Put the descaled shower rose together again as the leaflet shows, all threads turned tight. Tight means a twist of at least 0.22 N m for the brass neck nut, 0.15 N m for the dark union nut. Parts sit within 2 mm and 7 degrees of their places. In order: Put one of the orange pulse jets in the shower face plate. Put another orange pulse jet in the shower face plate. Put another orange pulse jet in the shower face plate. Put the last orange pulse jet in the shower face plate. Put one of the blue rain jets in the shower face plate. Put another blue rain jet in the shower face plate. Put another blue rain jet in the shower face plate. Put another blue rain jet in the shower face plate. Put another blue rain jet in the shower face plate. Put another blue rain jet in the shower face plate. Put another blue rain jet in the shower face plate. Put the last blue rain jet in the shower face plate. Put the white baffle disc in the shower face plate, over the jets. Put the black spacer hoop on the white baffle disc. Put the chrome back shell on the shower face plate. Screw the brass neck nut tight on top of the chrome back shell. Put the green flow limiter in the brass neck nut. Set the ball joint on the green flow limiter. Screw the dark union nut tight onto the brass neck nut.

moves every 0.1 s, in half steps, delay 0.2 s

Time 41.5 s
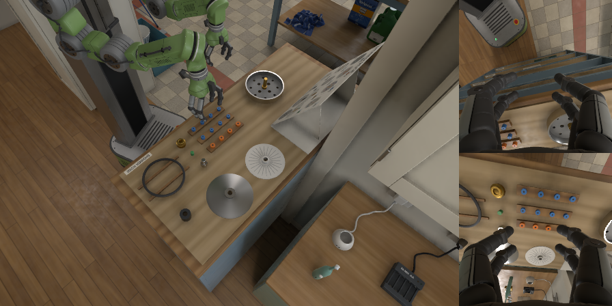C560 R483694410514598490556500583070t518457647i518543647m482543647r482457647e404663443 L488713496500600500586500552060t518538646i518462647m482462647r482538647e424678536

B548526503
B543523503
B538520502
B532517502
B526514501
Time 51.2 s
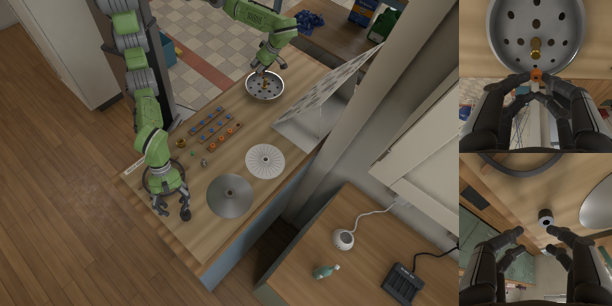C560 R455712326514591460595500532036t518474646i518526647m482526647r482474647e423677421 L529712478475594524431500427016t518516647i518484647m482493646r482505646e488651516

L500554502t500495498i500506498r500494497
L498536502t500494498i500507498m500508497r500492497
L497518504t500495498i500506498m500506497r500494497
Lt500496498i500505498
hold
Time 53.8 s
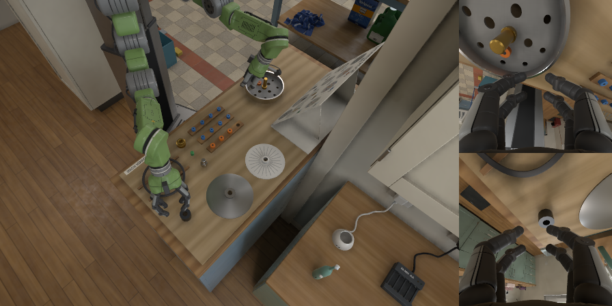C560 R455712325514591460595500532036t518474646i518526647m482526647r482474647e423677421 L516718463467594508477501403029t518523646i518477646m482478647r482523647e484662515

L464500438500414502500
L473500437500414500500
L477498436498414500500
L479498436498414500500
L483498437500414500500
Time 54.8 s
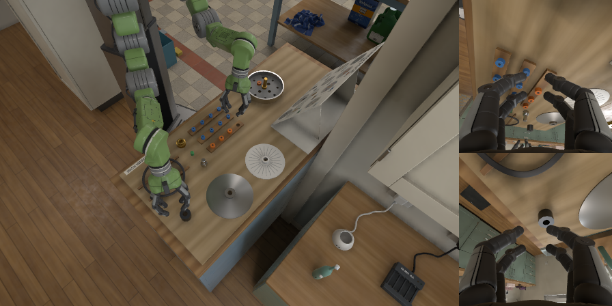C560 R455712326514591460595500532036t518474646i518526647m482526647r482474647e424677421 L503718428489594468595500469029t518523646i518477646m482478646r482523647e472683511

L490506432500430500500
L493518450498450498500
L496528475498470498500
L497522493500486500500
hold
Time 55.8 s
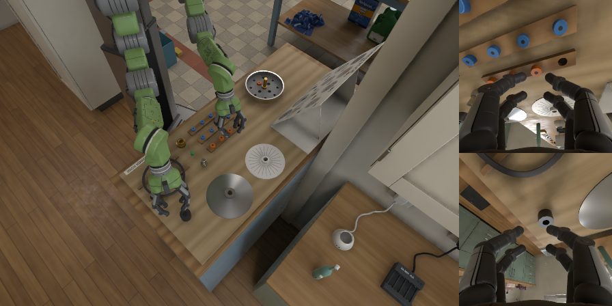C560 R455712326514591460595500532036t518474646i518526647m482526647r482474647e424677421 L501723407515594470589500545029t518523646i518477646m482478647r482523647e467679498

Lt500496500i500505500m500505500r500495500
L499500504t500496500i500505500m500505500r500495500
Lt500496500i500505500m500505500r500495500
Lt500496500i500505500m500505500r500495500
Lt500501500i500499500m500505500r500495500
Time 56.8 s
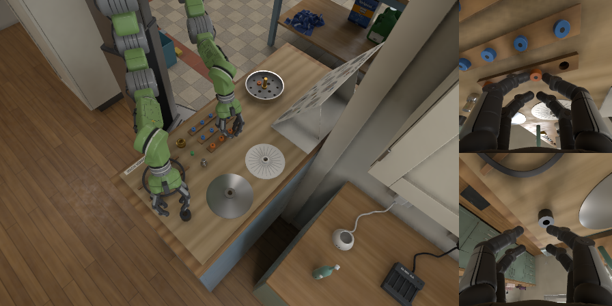C560 R455712326514591460595500532036t518474646i518526647m482526647r482474647e424677421 L501726407515594470589500545019t518517647i518483647m482491647r482509647e468680498

L499498504t500491497i500513496m500511494r500489494
L499480504t500491497i500514495m500512494r500488494
L501462504t500494498i500509497m500507497r500492497
L505456511498504500500t500497499i500505498m500504498r500496498
L511462524500510500500
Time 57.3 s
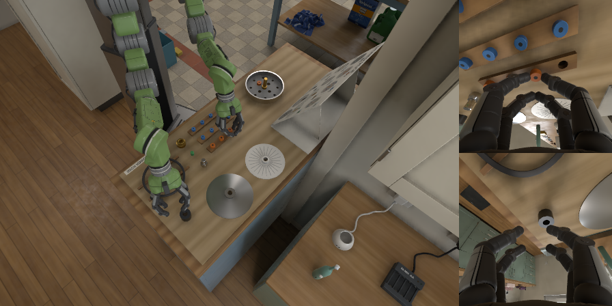C560 R455712325514591460595500532036t518474646i518526647m482526647r482474647e424677421 L501724407515594470589500545015t518515646i518485646m482494645r482506646e468680498

L521474548500524500500r500496498
L537480568500538500500t500496499i500507498r500495498
L546486587500554500500t500495499i500508498m500506498r500494498
L552482598500568500500t500494498i500509497m500508497r500492497
L552482602500574500500t500492497i500510496m500509496r500491496
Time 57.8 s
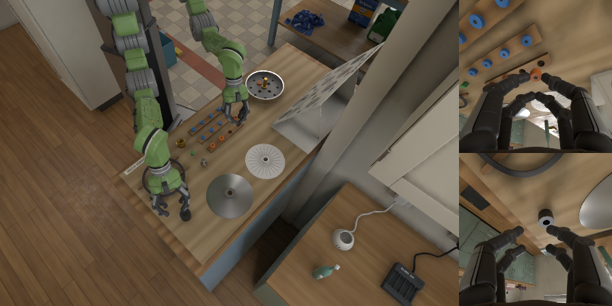C560 R455712326514591460595500532036t518474646i518526647m482526647r482474647e424677421 L507716418509594467597500525016t518516646i518484646m482494645r482506646e470681504

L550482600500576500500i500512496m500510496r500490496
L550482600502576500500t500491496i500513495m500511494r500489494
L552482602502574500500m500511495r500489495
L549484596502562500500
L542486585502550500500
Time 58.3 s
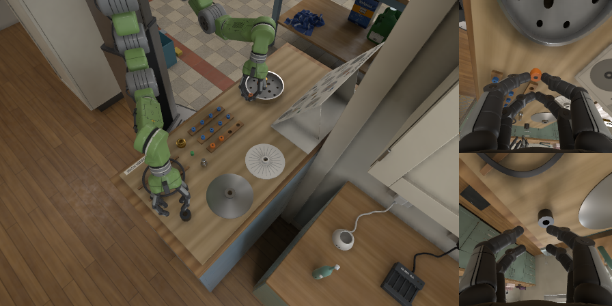C560 R455712326514591460595500532036t518474646i518526647m482526647r482474647e423677421 L520712444486594468591500459014t518515646i518485646m482494645r482506645e479681517

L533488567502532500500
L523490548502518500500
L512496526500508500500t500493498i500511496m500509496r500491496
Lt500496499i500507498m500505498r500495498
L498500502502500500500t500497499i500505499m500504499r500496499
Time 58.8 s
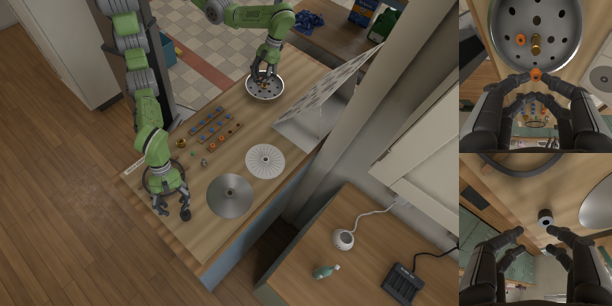C560 R455712326514591460595500532036t518474646i518526647m482526647r482474647e423677421 L529709462477594475573500432014t518515646i518485646m482494645r482506646e486674523

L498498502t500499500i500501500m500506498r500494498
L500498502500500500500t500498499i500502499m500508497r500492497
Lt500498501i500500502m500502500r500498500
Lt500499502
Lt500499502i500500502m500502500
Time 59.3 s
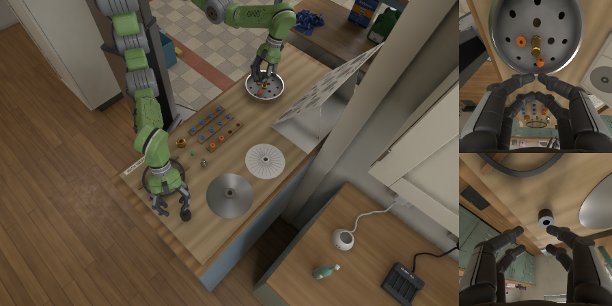C560 R455712325514591460595500532036t518474646i518526647m482526647r482474647e423677421 L529709462476594475573500431003t518510645i518492644m482494646r482506646e486673523

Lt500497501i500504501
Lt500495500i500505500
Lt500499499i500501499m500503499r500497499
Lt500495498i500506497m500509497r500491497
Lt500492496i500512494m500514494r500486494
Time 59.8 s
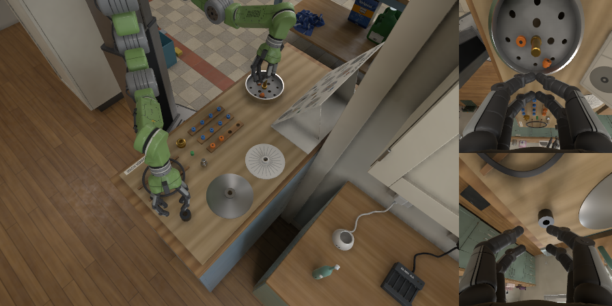C560 R455712326514591460595500532036t518474646i518526647m482526647r482474647e423677421 L529709462476594475573500432000t518507647i518493647m482493647r482507647e486673523

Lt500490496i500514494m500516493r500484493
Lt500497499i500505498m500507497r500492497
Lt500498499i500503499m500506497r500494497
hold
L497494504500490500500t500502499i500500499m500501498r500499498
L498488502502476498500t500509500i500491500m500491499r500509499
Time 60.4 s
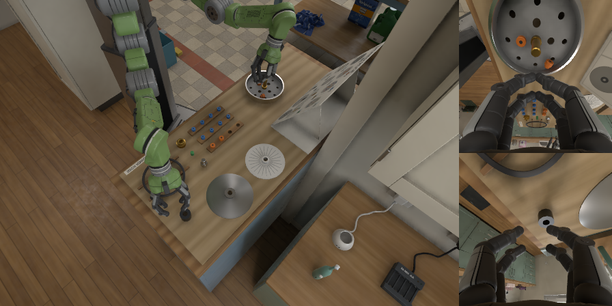C560 R455712326514591460595500532036t518474646i518526647m482526647r482474647e423677421 L529709462476594475573500432000t518506646i518494646m482494647r482506647e486673523

L495488503504454499500t500514501i500485501m500484500r500516500
L493492503506434499500t500513501i500486501
L492498503506418499500
L493502503508408501500
L498504502508402503500
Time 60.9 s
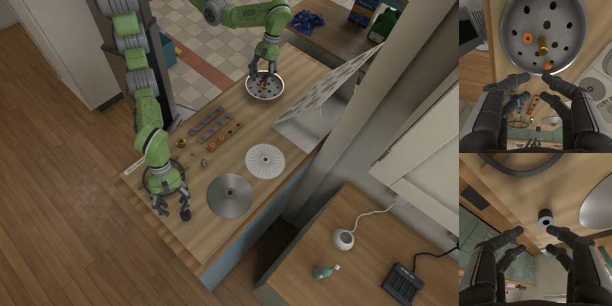C560 R455712326514591460595500532036t518474646i518526647m482526647r482474647e423677421 L529707462486595472591501458022t518519647i518482647m482482647r482519647e483677525

L502504498508400503500
L509506495507398505500t500499500r500499500
L513504494505398507500
L515504496505400509500m500501500
L516502500503400508500
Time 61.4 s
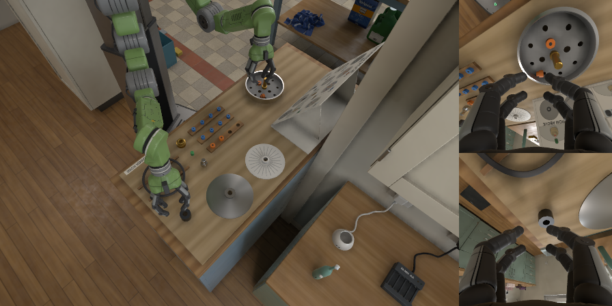C560 R455712326514591460595500532036t518474646i518526647m482526647r482474647e424677421 L530709461508597476590503543028t518522647i518478647m482478647r482522647e477685524

L514502502501398508500
L512500502499400508500
L510502503499400508500e513486480
Re500498500 L507502505497400508500e508478485
L505504505495400507500
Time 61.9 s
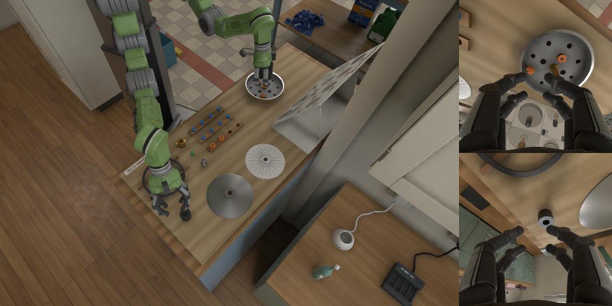C560 R455712326514591460595500532036t518474646i518526647m482526647r482474647e424677421 L534710461516598490520506598027t518521647i518478647m482479647r482521647e479685518

L504506503493400505500
L500508502493404503500
L498508500493412503500
L498508500494430501500
L498508500494450501500
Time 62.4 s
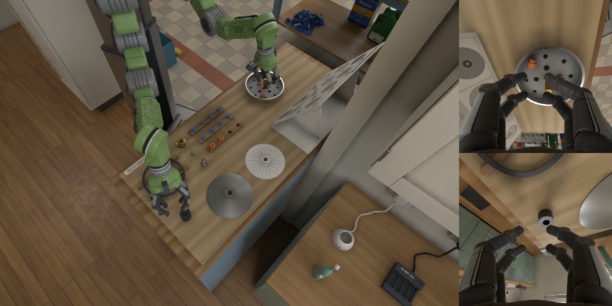C560 R455712326514591460595500532036t518474646i518526647m482526647r482474647e423677421 L536711461514599500435509575027t518521647i518478647m482479647r482521647e482682514

L500514500496472499500
L503520496498488500500
L503530496
L502534498
L500524502
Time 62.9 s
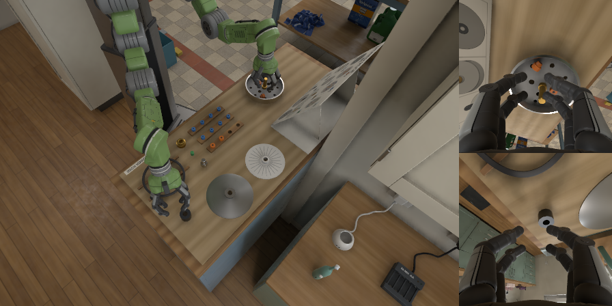C560 R455712326514591460595500532036t518474646i518526647m482526647r482474647e423677421 L536715460513599502410510543027t518521647i518478647m482479647r482521647e482684513

hold
hold
hold
L501516504
L503530507
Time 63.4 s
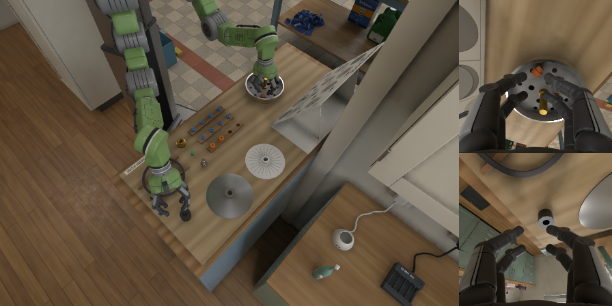C560 R455712326514591460595500532036t518474646i518526647m482526647r482474647e423677421 L536720459512599502410510543027t518521647i518478647m482479647r482521647e482686514

L501532506
L499524504
hold
hold
hold
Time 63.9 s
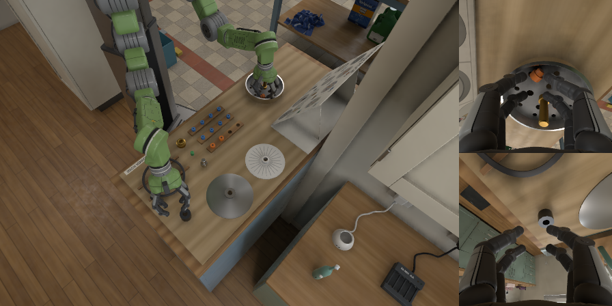C560 R455712326514591460595500532036t518474646i518526647m482526647r482474647e423677421 L537727460512599502410510543027t518521647i518478647m482479647r482521647e481688515

L500500502t500501500
Lt500497500i500503500m500503500r500497500
Lt500495500i500505500m500505500r500494500
Lt500495500i500505500m500505500
Lt500495500i500505500m500506500r500494500
L499500504t500495500i500505500m500506500r500494500
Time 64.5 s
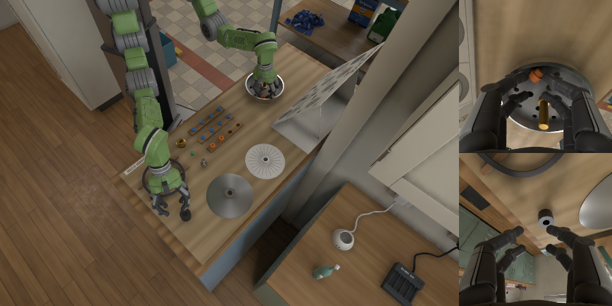C560 R455712326514591460595500532036t518474646i518526647m482526647r482474647e423677421 L537727460512599502410510543022t518518647i518481647m482481647r482519647e481689515

Lt500495500i500505500m500506500r500494500
Lt500495500i500505500m500506500r500494500
Lt501500500i500501500m500506500r500494500
Lt500501500m500506500r500494500
Lt500497499i500506498m500503499r500497499
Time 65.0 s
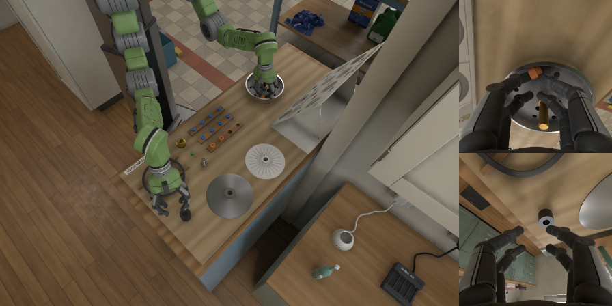C560 R455712326514591460595500532036t518474646i518526647m482526647r482474647e423677421 L537727460512599502410510543009t518511647i518486648m482490647r482509647e481689515

Lt500493498i500511496m500507496r500493496
Li500511496
Lt500492497m500507496r500493496
L500492502
L500486502
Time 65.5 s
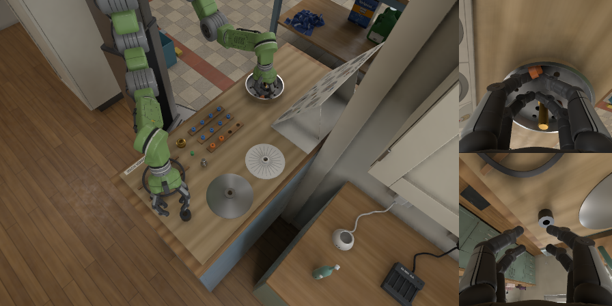C560 R455712326514591460595500532036t518474646i518526647m482526647r482474647e423677421 L537727460512599502410510543007t519511647i518488647m482494646r482506646e481689515

L498478500t500494498i500508497m500505498r500495498
L496472499t500495498i500506498m500503499r500497499
L496468497i500502500
L496468497
L498480498t500499500i500502499r500496498
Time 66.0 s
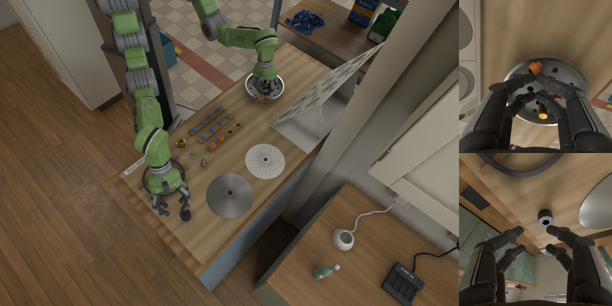C560 R455712326514591460595500532036t518474646i518526647m482526647r482474647e423677421 L537723460513599502410511543000t518507645i518493645m482494646r482506646e482688514

Lm500504499
L499498504m500505498r500495498
Lt500498499i500503499m500506498r500494498
L497498504t500497499i500504499
Li500505498m500507497r500493497
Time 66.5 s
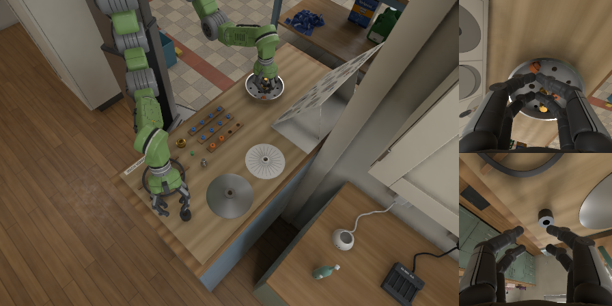C560 R455712325514591460595500532036t518474646i518526647m482526647r482474647e423677421 L536719459512599502410510543000t518507646i518493645m482494646r482506646e482686513

Lt500499499i500502499m500504498r500495498
Lt500502500i500498500m500498500r500502500
hold
Lt500502500m500498500r500504502
Lt500502500i500498500m500498500r500504502
Lt500502500r500504502
Lt500503500i500498500m500498500r500504502
Lr500504502
Lt500503500i500498500m500498500r500504501
Lt500503500i500498500r500504501
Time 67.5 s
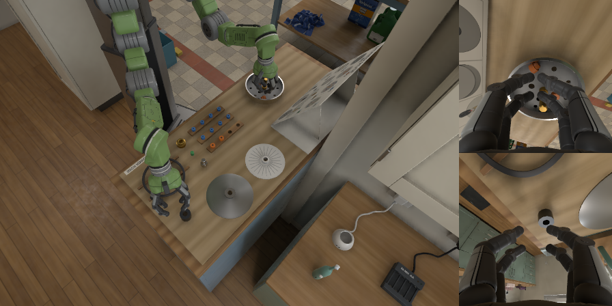C560 R455712326514591460595500532036t518474646i518526647m482526647r482474647e423677421 L536719459512599502410510543004t518511646i518490645m482490646r482512649e482686513

Lt500504500i500498500m500498500r500504501
Lt500504500i500498500r500504501
Lt500504501i500498500m500498500r500504501
Lt500505501i500497500r500504501
L500490502t500506501i500495501m500497500r500507502
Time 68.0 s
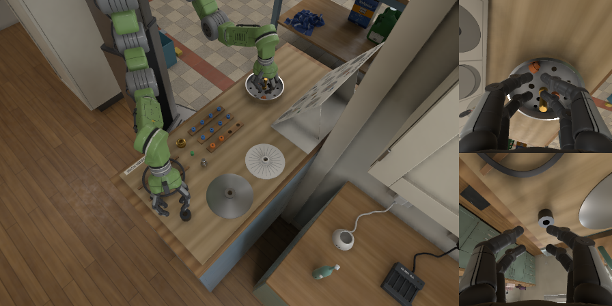C560 R455712326514591460595500532036t518474646i518526647m482526647r482474647e423677421 L536719459512599502410510543012t518516646i518488645m482488646r482518651e482686513

L500478502i500495501m500497500r500507502
L499468504i500495501m500496500r500508501
L497466504i500495501m500496500r500508501
L497472504i500495500m500496500r500508501
L500482502502504500500m500496500r500508501
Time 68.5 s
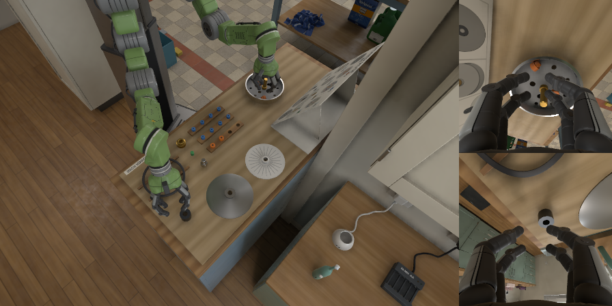C560 R455712326514591460595500532036t518474646i518526647m482526647r482474647e423677421 L536716459513599502410511543025t518523647i518482646m482484646r482526653e483684512

L502490502502512502500i500498500m500495500r500508500
L500494502502520502500r500508500
L500494502502526502500r500508500
L502494502501534504500r500508500
L504494503501542504500r500508499
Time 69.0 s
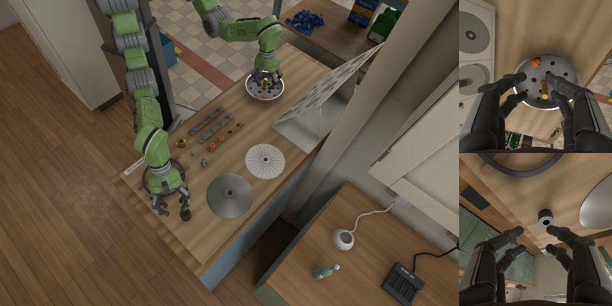C560 R455712326514591460595500532036t518474646i518526647m482526647r482474647e423677421 L537711459512599502414509550030t518523647i518477647m482478646r482539654e484681512

L504496503503550505500r500508499
L504496503505552505500r500508499
L506496501505550505500r500508499
L506496501504546503500r500508499
L504496501504540501500r500508498
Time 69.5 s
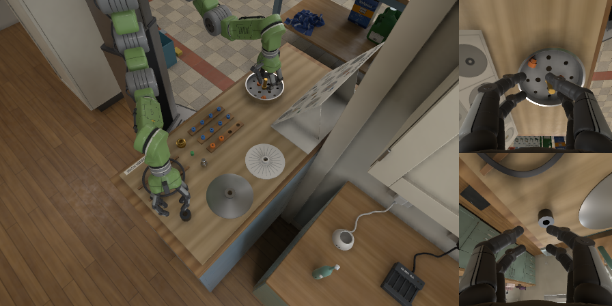C560 R455712326514591460595500532036t518474646i518526647m482526647r482474647e423677421 L537711459508600501440504580030t518523647i518477647m482477646r482550653e485679511

L502500502504532501500r500508498
L502498502502522500500r500508498
L502498502502514500500r500508498
Lr500507498
Lr500506498
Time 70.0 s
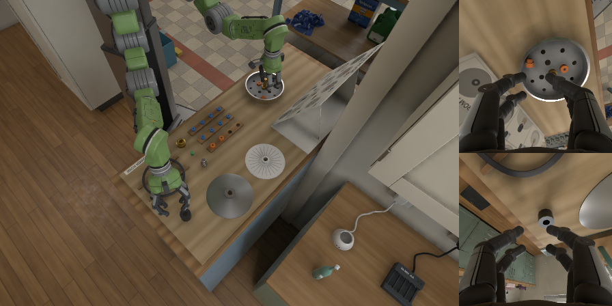C560 R455712326514591460595500532036t518474646i518526647m482526647r482474647e423677421 L539710458507600502469500595030t518523647i518477647m482477646r482562651e486676511

Lr500505498
Lr500505498
L497514504r500504498
L499538504
L499552504e495524507
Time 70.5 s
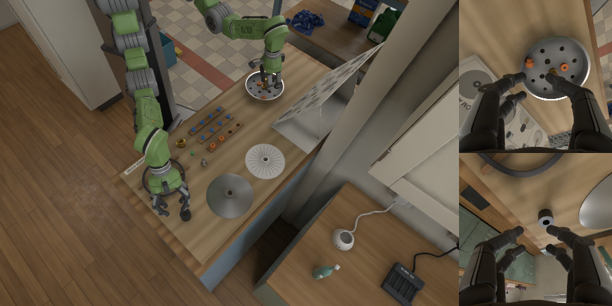C560 R455712326514591460595500532036t518474646i518526647m482526647r482474647e423677421 L539710458507600503472499596030t518523647i518477647m482477646r482571648e487676510

L499548504498500500500e495518509
L499532504
L499514504
L498502502
hold
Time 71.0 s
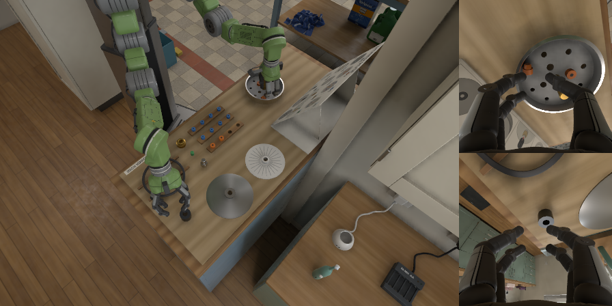C560 R455712326514591460595500532036t518474646i518526647m482526647r482474647e423677421 L539721458507600502472500596030t518523647i518477647m482477646r482574647e485681512

hold
L498502502
L498506502
L498506502
L497504504
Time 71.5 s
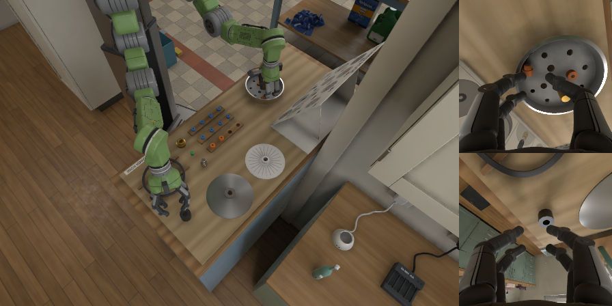C560 R455712326514591460595500532036t518474646i518526647m482526647r482474647e423677421 L539722458507600502472500596030t518523647i518477647m482477646r482574647e485681512

L497502506
L497500510
L496500514
L493500517
L495498518
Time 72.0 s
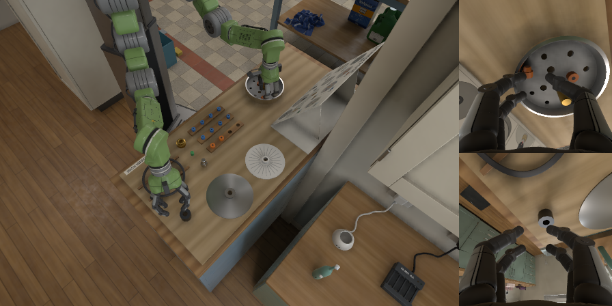C560 R455712326514591460595500532036t518474646i518526647m482526647r482474647e423677421 L539723459507600502472500596030t518523647i518477647m482477646r482574647e485682513

L495498518
L496498516
L494498515
L496498516
L496498514
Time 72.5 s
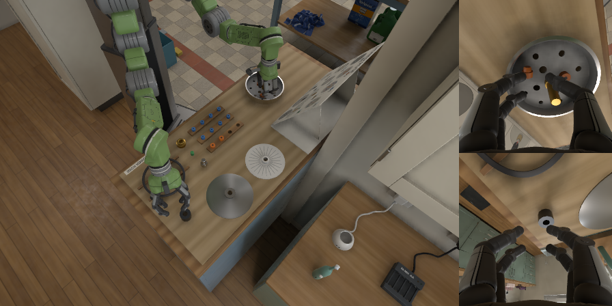C560 R455712326514591460595500532036t518474646i518526647m482526647r482474647e423677421 L538723462507600502472500596030t518523647i518477647m482477646r482574647e483684516

L496494512
L497490508
L501488496
L504492486
L507496479
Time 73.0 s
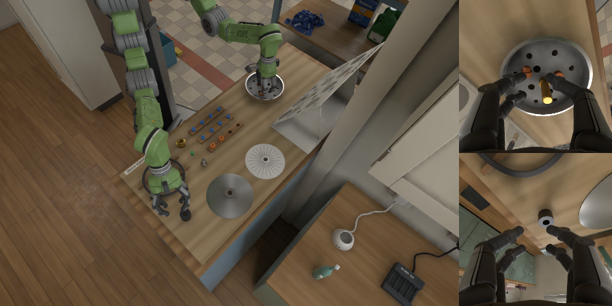C560 R455712326514591460595500532036t518474646i518526647m482526647r482474647e423677421 L537722465507600502472500596030t518523647i518477647m482477646r482574647e482684517

L505498479
L502498486
hold
hold
hold
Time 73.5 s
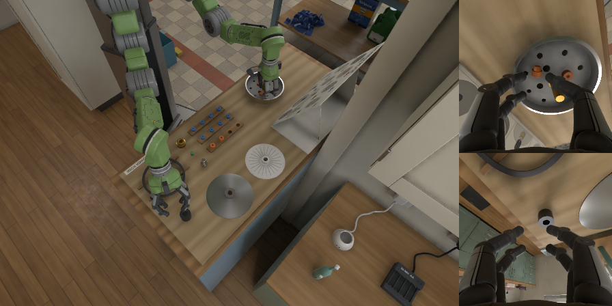C560 R455712325514591460595500532036t518474646i518526647m482526647r482474647e423677421 L538721460507600502472500596030t518523647i518477647m482477646r482574647e484682514

hold
L501512508499500506500
L502526512497500510500
L502530512497500510500
L501526508
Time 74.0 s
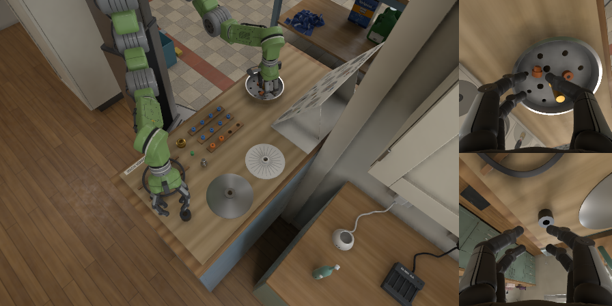C560 R455712326514591460595500532036t518474646i518526647m482526647r482474647e423677421 L538722460506600502472500596030t518523647i518477647m482477646r482574647e485682514

L499514504
hold
hold
Li500499500
Lt500494500
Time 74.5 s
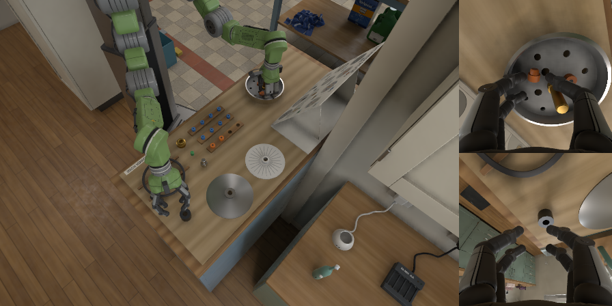C560 R455712326514591460595500532036t518474646i518526647m482526647r482474647e423677421 L539728462501600500472500596029t518523647i518478646m482477646r482574647e485684515

Lt500496502i500503501
Lt500496501
Lt500495501
hold
Lt500495501
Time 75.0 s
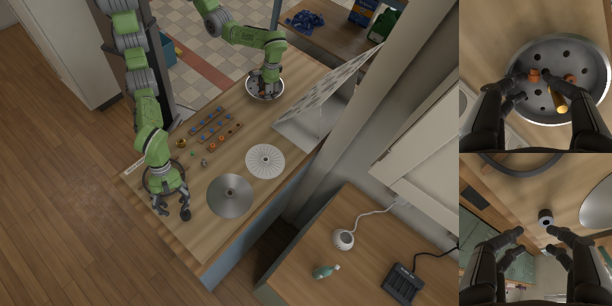C560 R455712326514591460595500532036t518474646i518526647m482526647r482474647e423677421 L539728462501600501472500596023t518519648i518480647m482477646r482574647e485683515

Lt500494500
Lt500492499
Lt500489496i500501500
Lt500487494i500502500
Lt500488494
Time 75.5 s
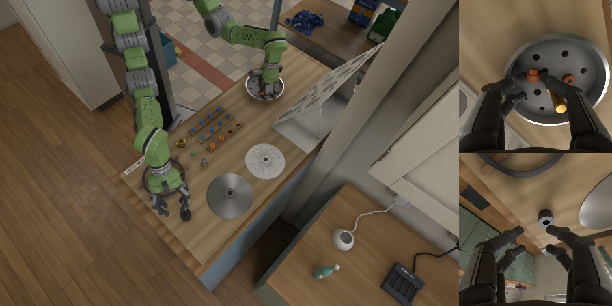C560 R455712326514591460595500532036t518474646i518526647m482526647r482474647e423677421 L539727462501600501472500596016t518511649i518479648m482477646r482574647e486683515

Lt500489494
hold
Lt500492496
Lt500495498
Lt501497500
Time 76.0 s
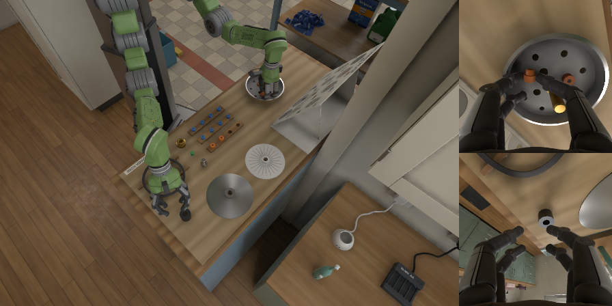C560 R455712326514591460595500532036t518474646i518526647m482526647r482474647e423677421 L538727462501600500472500596015t518506645i518475649m482477646r482574647e485683515

hold
hold
L499498504
L499490504
L499482504t499501500
